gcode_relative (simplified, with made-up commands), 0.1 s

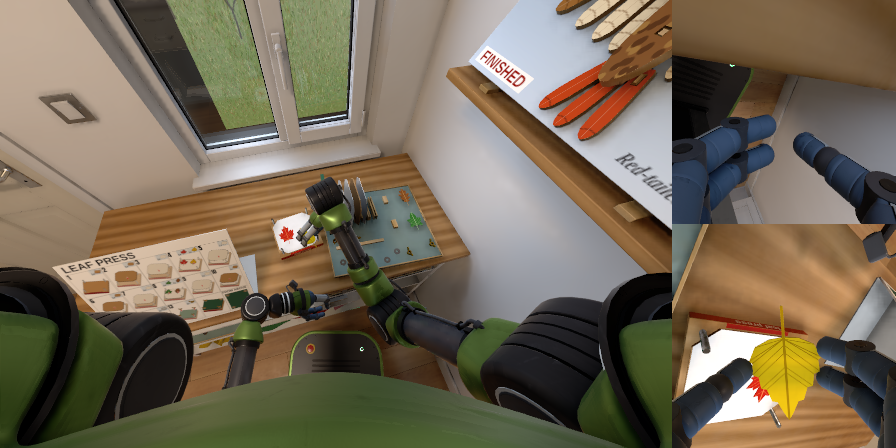R 452 92 938, -19 44 -88, -71 56 43, 45, tips 0 -31 145, 12 31 147, -12 30 146. L 248 45 805, 0 -56 -83, 46 -73 50, 12, tips 0 15 145, 12 -14 146, -12 -14 146. Base. Head 1 59. Camera 100 1 1598, 52 0 -85, 1 -100 0

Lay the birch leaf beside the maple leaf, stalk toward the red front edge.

T1 G91 G1 X12.7 Y5.7 Z-6.5 A-3.6 B-0.9 C-2.8 S41.5
T2 G91 G1 X0.1 Y0.3 Z-0.1 A0.0 B0.0 C0.0 S12.2
